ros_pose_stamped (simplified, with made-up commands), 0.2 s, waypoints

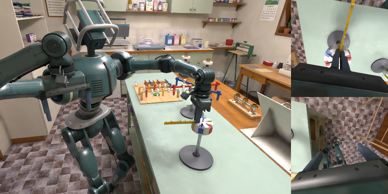R 331 -344 1218, -1 0 -100, -35 -94 0, 110. L 611 90 1072, 0 0 -100, -67 74 0, 5. Base. Camera 804 -609 1511, -51 74 -44, 82 58 3
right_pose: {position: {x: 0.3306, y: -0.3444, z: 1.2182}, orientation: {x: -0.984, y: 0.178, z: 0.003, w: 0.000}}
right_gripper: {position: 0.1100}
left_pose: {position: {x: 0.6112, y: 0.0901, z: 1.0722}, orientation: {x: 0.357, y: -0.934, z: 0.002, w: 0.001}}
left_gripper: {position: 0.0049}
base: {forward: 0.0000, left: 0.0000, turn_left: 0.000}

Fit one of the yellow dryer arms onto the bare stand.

right_pose: {position: {x: 0.3309, y: -0.3444, z: 1.2181}, orientation: {x: -0.984, y: 0.178, z: 0.003, w: 0.000}}
left_pose: {position: {x: 0.6112, y: 0.0901, z: 1.0702}, orientation: {x: 0.357, y: -0.934, z: 0.001, w: 0.001}}
left_gripper: {position: 0.0204}
base: {forward: -0.0001, left: 0.0001, turn_left: 0.000}
